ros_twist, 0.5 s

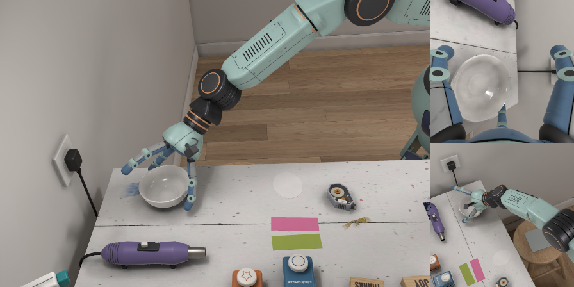R 743 -331 826, 79 -7 -61, 22 -89 39, 142, tips 0 -91 141, 79 45 141, -79 45 141. Camera 1051 315 1512, -46 -61 -65, -74 66 -9

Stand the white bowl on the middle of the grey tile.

twist: {linear: {x: 0.003, y: -0.001, z: -0.004}, angular: {x: 0.00, y: 0.00, z: 0.00}}
gripper: {position: 0.142}
thumb: {thumb_x: 0.000, thumb_y: 0.006, thumb_z: 0.004}
index: {index_x: -0.005, index_y: -0.001, index_z: 0.004}
middle: {middle_x: 0.006, middle_y: -0.003, middle_z: 0.004}
